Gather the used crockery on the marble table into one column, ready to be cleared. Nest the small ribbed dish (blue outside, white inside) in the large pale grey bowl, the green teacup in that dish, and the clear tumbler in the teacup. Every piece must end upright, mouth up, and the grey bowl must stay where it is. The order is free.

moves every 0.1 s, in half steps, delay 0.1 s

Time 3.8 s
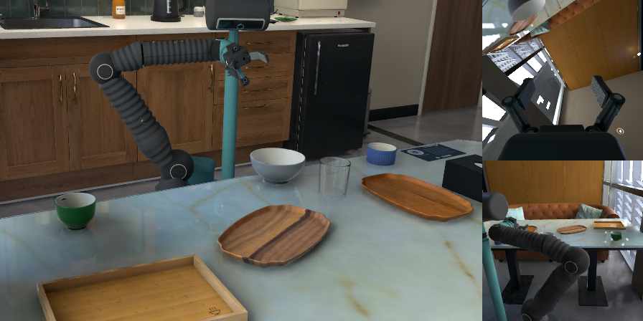C519 R511583722544507411583459538096e392596756

hold
R508510490506504494500
R518526477517512487500
R525536468525516483500
R529540465527518482500
R529540465526518479500
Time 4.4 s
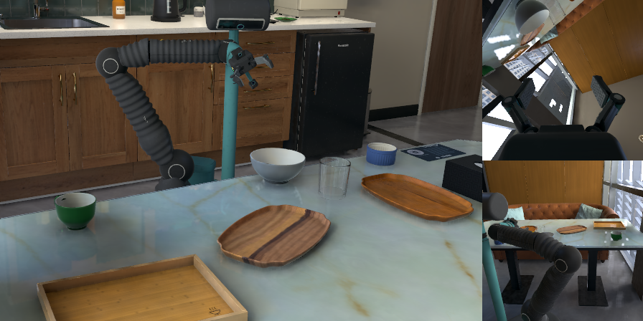C519 R515589717537515408581446524096e397593763

R529540465526516479500
R530538466526516479500
R534538467526516479500
R538538469528514480500
R539536471529512478500
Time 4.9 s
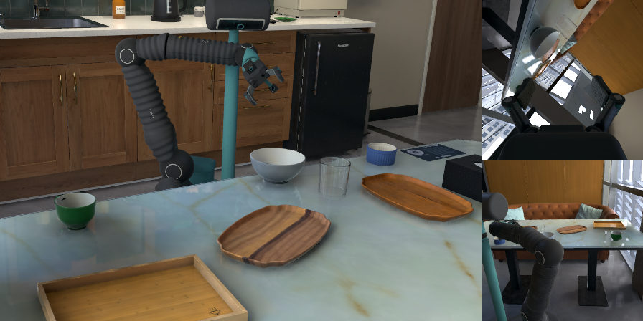C519 R524600708527531409570429497096e411586772

R543536472527512477500
R546534475527512477500
R550530477529512478500
R553528480529510478500
R556528483529508478500
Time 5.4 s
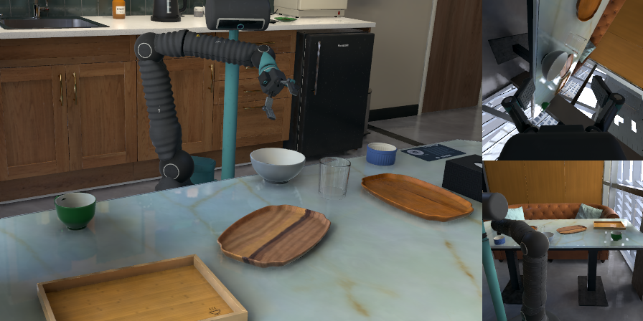C519 R537609701525549417552421469096e427581773

R559524488529508478500
R562520491530508479500
R563518494530506479500
R565516496530506480500
R565512501530506480500
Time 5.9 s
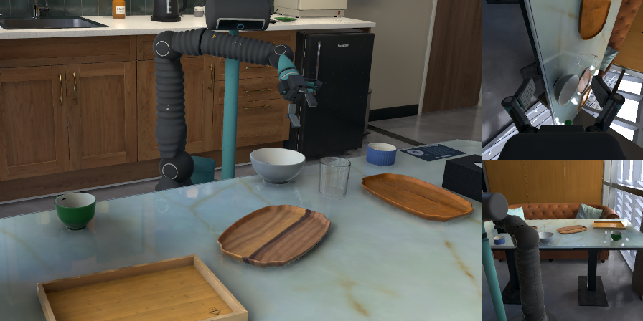C519 R553615698531565431533424444096e443578770

R566508503530506479500
R566506505530506479500
R564506509532506481500
R564504509532506481500
R566502510532506481500
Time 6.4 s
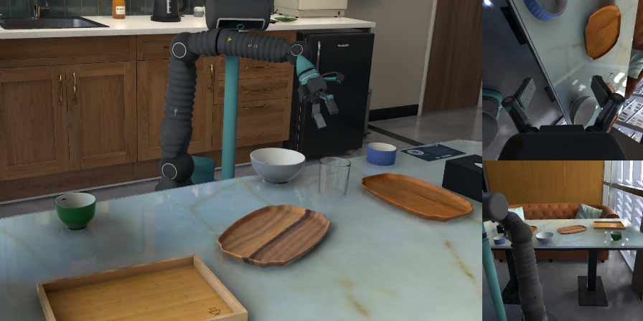C519 R571617699540576449516440422096e457578765

R566504510532506481500
R564506509532508481500
R565506507533508484500
R565508507533508484500
R565510507533508484500
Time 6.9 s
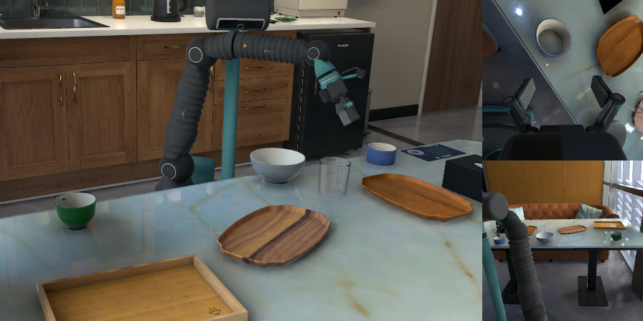C519 R589618702549582470502464407096e471580759

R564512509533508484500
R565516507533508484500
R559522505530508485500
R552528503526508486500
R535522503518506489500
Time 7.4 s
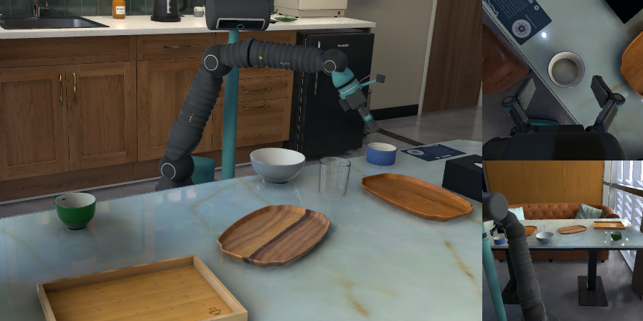C519 R606623704559580490491494401096e484585752

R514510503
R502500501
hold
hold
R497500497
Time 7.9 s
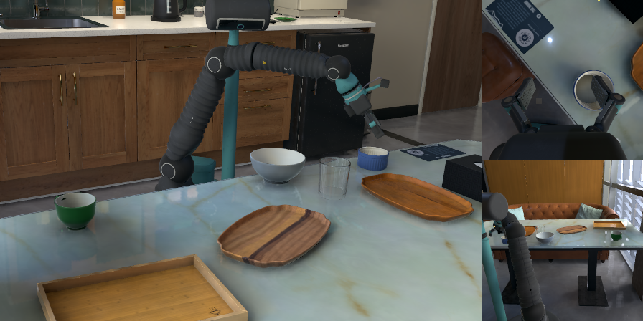C519 R610625704561579493489500401096e487586750

R484500480500502500500
R466500457
R453500440500504500500
R452504435500504500500
R473522449
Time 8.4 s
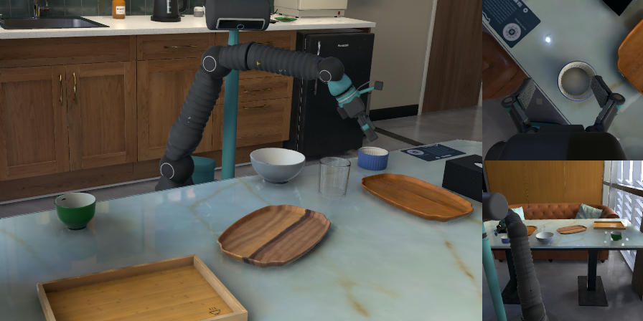C519 R602626694561579492487500401096e484585748

R496542469499498502500
R513550485
R521540494500498500500
R522534497
R515524499500498500500
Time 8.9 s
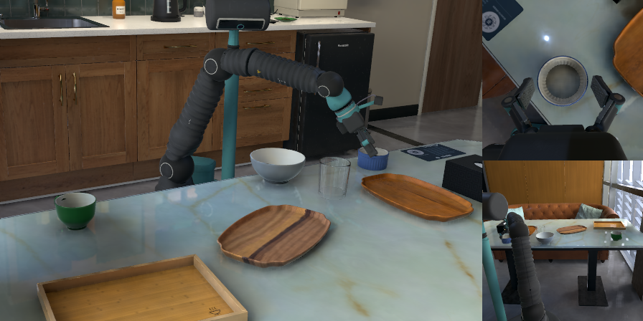C519 R603636688561579493488500401096e486587745

R508512501
hold
R500500500
R500500500500500500476
hold
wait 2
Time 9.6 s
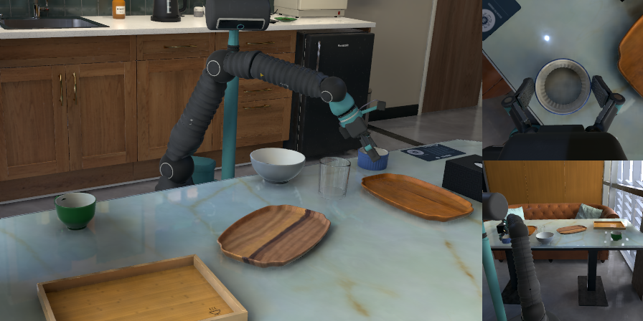C519 R605638687561579493489500401096e488588744

hold
hold
hold
hold
R498468499
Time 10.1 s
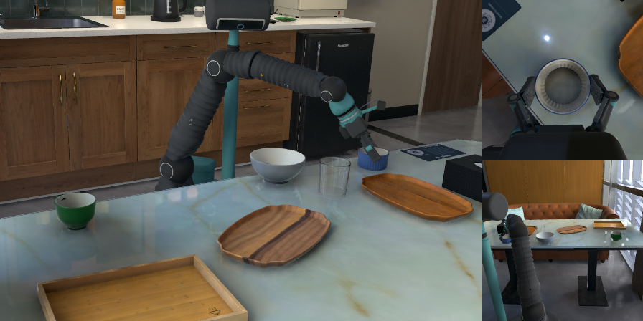C519 R605638687561579493489500401088e488588744

R495436496
R479412489
R462410481
R443418470501502498500
R427438459500506500500
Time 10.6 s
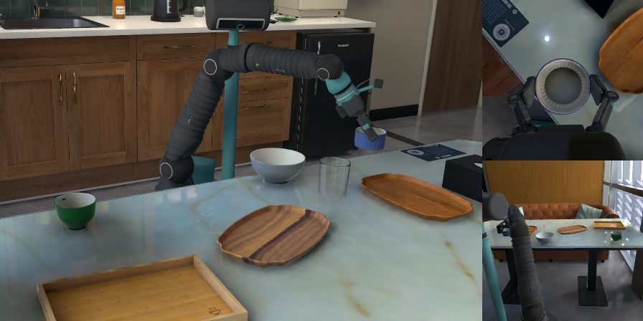C519 R599620684561579493488500401087e486587744

R415458452500510500500
R407474450500512500500
R403486448500512500500
R403494448499512502500
R403498448499512502500
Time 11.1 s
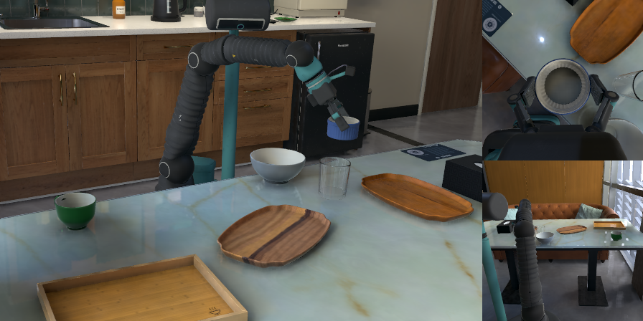C519 R575612671561579488479500402087e474583745

R405500449499514502500
R405500449499514502500
R404502447500514500500
R404504447500516500500
R405510449499516502500
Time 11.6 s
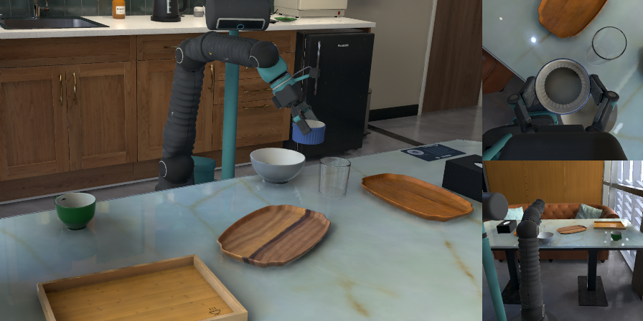C519 R549612657559579480467501405087e464580748

R411520451499514502500
R422534457499512502500
R454546474
R484548492
R498532499
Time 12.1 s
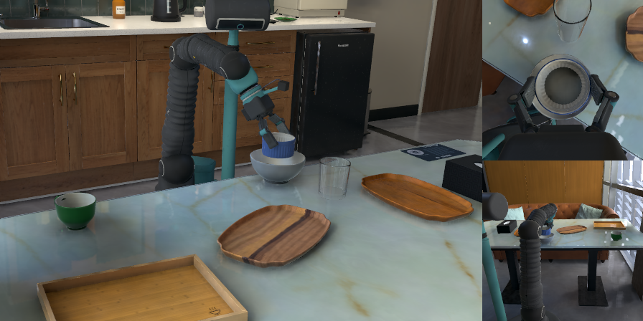C519 R531620647556579474458500409087e459580750

hold
hold
R502520507
R504540512
R503544509
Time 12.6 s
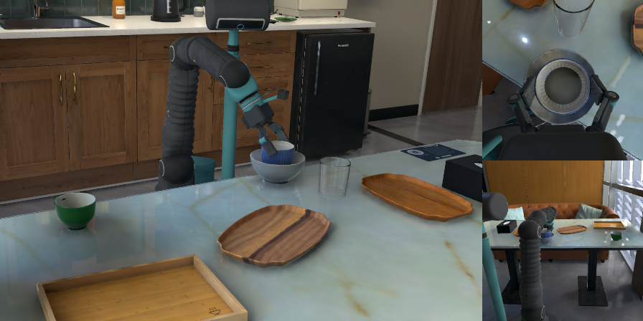C519 R531626648556579474458500409087e459580750

R501536503
R500528500
R500520500
R499510502
hold
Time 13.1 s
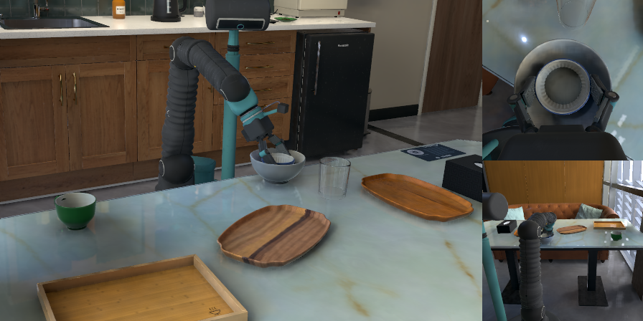C519 R532634649556579474458500409087e459579751

hold
R500502500500500500510
hold
hold
hold
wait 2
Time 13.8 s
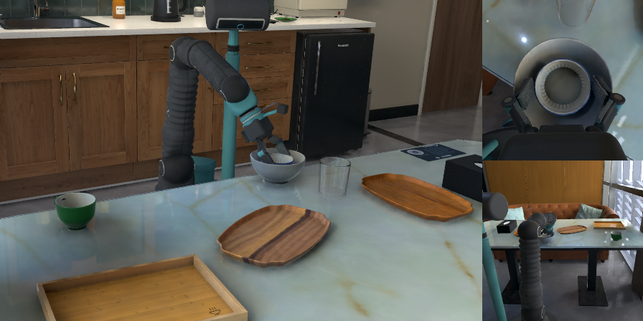C519 R532635649556579474458500409096e459579751

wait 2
R500464500
R495428496500502500500
R475412485500508500500
R455420470501516498500
R434440457499522497500
